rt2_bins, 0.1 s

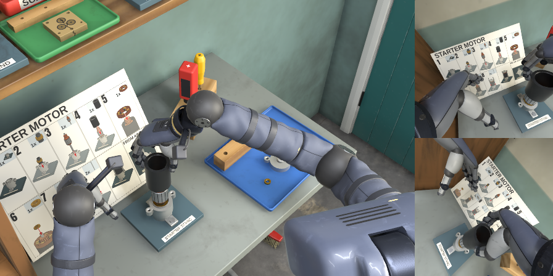R 612 31 213, 0 1 -100, 72 69 1, 50, tips 14 13 124, 24 78 125, 6 78 125, -10 43 56, -22 42 51. L 596 182 207, 9 -38 -92, -97 -24 0, 96, tips 15 12 123, 21 -106 124, 4 -106 125, -13 -107 122, -28 -104 102. Base. Camera -82 304 1145, 57 -33 -75, -49 -87 1

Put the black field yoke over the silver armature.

0 128 128 128 128 128 128 161 128 128 128 128 128 128 128 128 128 128 128 128 128 128 128 128 128 128 128 128 128 0 128 128 128 128 128 128 128 128 128 128 128 128 128 128 128 128 128 128
